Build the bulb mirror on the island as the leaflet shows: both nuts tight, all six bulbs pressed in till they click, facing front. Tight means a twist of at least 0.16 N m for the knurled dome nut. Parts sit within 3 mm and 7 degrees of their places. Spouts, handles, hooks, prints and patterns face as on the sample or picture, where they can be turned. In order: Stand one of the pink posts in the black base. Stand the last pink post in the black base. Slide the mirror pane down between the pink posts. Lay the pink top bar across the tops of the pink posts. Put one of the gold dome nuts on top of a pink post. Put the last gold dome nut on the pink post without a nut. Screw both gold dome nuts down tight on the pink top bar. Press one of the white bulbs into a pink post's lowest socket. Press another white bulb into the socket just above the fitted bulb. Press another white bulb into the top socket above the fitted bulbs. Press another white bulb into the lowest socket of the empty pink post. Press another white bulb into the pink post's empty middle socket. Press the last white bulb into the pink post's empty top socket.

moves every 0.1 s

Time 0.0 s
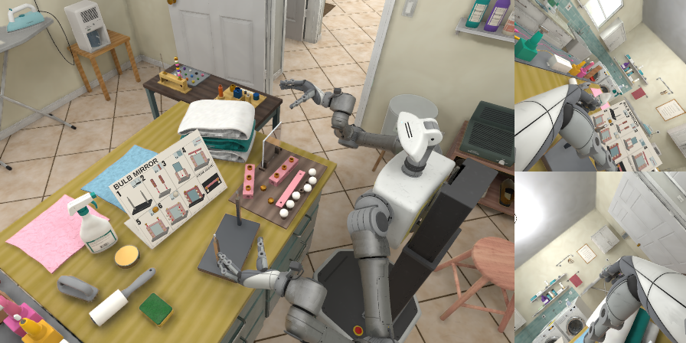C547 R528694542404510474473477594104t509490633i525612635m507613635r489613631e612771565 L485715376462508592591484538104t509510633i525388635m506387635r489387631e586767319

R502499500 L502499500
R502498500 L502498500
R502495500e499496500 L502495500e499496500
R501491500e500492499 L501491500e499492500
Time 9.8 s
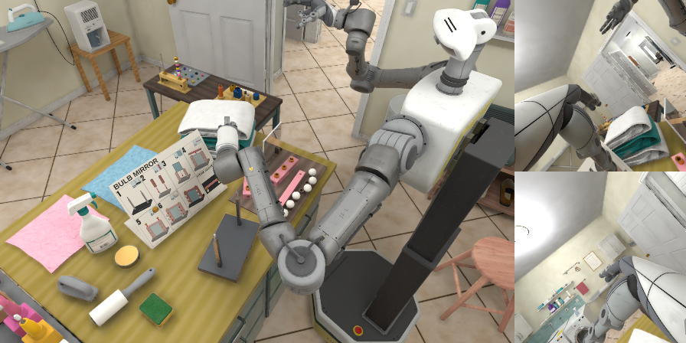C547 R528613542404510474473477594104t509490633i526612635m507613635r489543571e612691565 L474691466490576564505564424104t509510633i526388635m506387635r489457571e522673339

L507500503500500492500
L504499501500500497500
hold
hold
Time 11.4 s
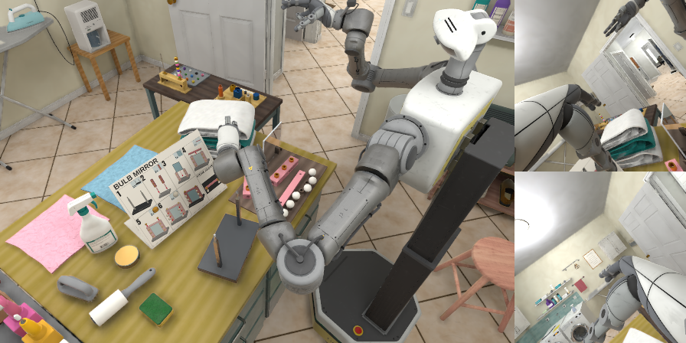C547 R526618543405518474470475592104t509490633i526612635m507613635r489543571e614691566 L476691467494577564508564424104t509510633i526388635m506387635r489457571e522672339

R483552524515493475500e524499516
R485566532518490470500e531497520
R493577539518486467500e536496522
R504582543516482467500e542494523
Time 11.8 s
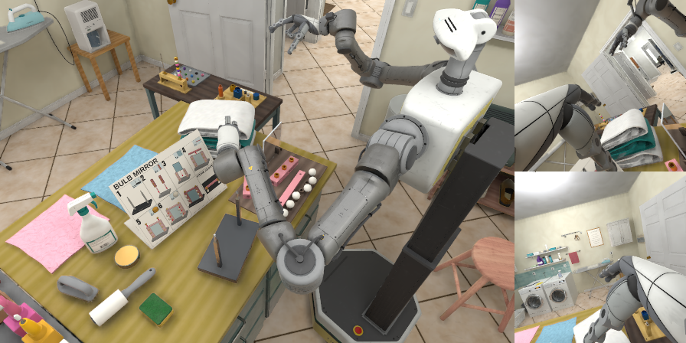C547 R520646556426560471446471579104t509490633i526612635m507613635r489543571e626690574 L476691467494577564508564424104t509510633i526388635m506387635r489457571e522672339

R516582545514479468500e543493521
R527576545510477472500e543490519
R535567542506477477500e543488517
R539555537503479483500e541487515
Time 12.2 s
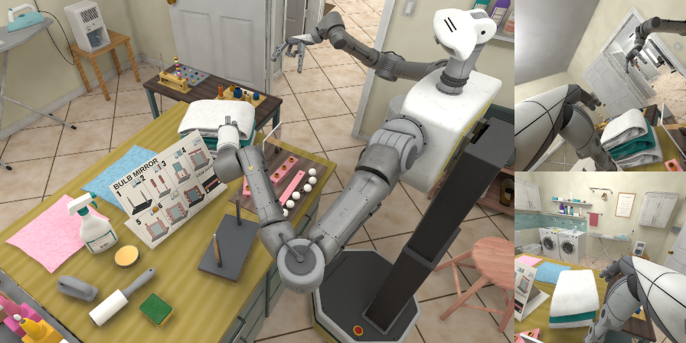C547 R530680574466588466416488552104t509490633i526612635m507613635r489543571e644687582 L476691467494577564508564424104t509510633i526388635m506387635r489457571e522673339

R539542531501482488500e535488511
R534530525499485493500e528490508
R526519518499490496500e520492505
R516511510499494498500e511495503
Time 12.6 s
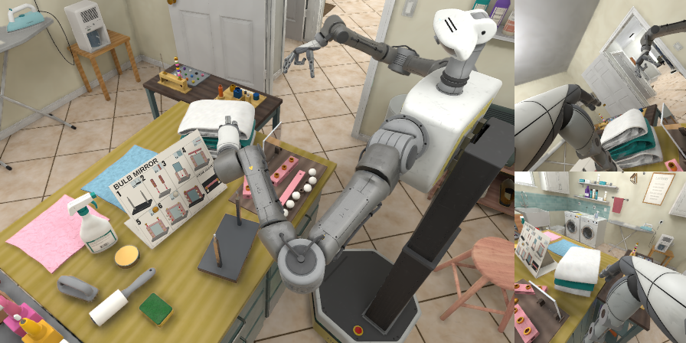C547 R544695584485591460405499532104t509490633i526612635m507613635r489543571e658683586 L476691467494577564508564424104t509510633i526388635m506387635r489457571e522673339

R508504504
hold
hold
hold
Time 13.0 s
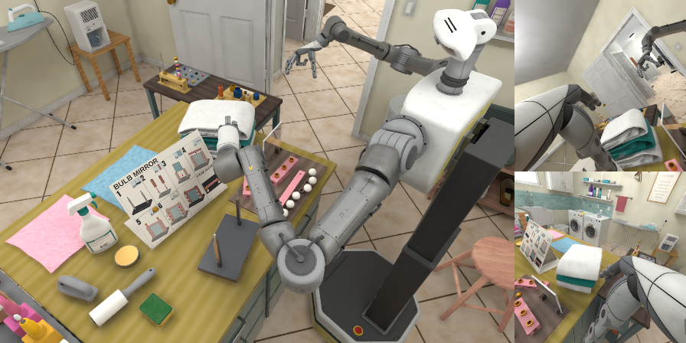C547 R546696585487591460405500530104t509490633i526612635m507613635r489543571e659682586 L476691467494577564508564424104t509510633i526388635m506387635r489457571e522673339

hold
hold
R502499500
R503498500
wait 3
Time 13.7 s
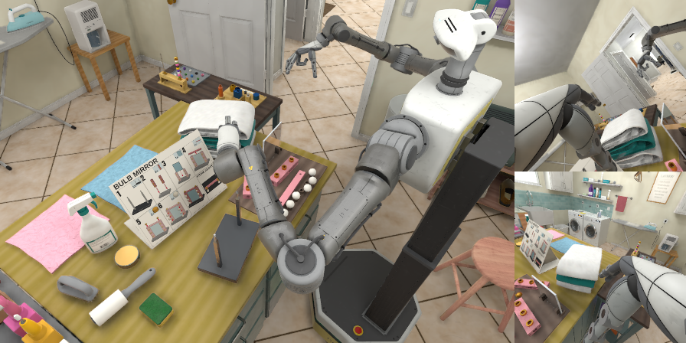C547 R546696586487591460405500530104t509490633i526612635m507613635r489543571e659682587 L476691467494577564508564424104t509510633i526388635m506387635r489457571e522673339

B499502501
B497509505
B494519511
B490531518
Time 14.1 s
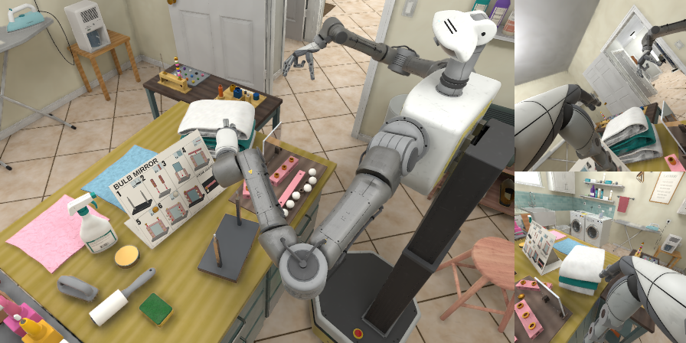C547 R541696580488590459404500528104t509490633i526612635m506613635r489543571e655682583 L474690460492577563509564424104t509510633i526388635m506387635r489457571e522673334

B486541524
B483550529
B481556533
B479560535
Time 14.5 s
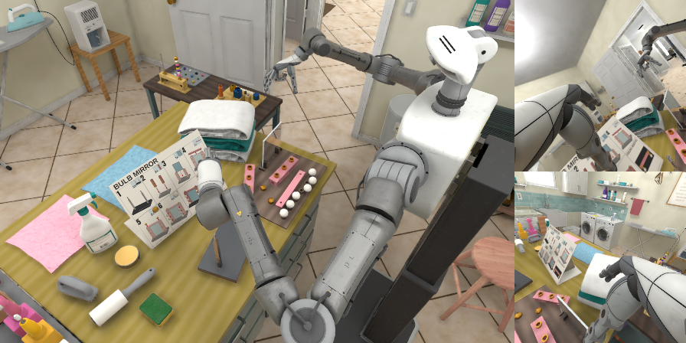C547 R519695548492591458402500519104t509490633i526612635m507613635r489543571e634682565 L462691423487577563516564425104t509510633i526388635m506387635r489457571e522673305

B479561535
B479560535
B480557534
B482552531
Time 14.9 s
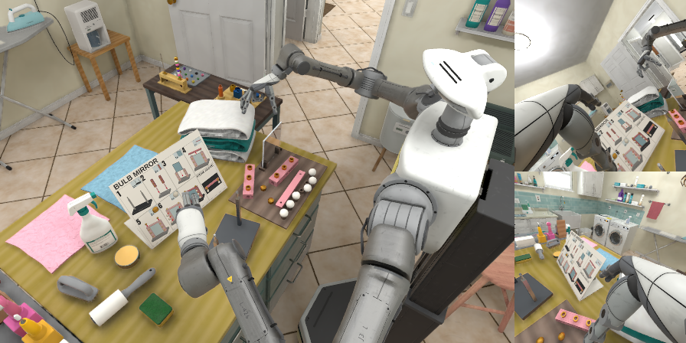C547 R497695512496591458400500509104t509490633i526612635m507613635r489543571e610682540 L453691381480577561524564427104t509510633i526388635m506387635r489457571e525673270

B486544526
B489534520
B492523514
B496511507
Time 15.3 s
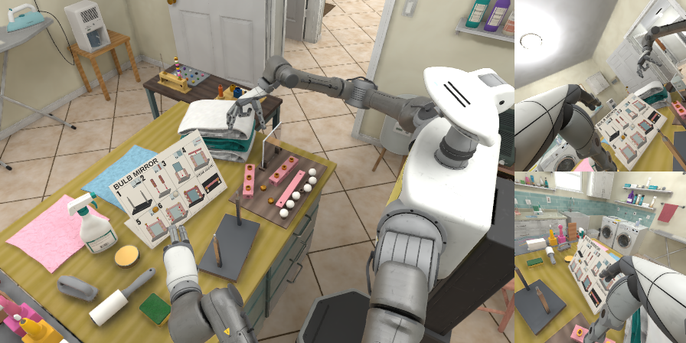C547 R487695491498591458400500504104t509490633i526612635m507613635r489543571e597682523 L450691358477576560528565429104t509510633i526388635m506387635r489457571e528672249

hold
hold
hold
hold
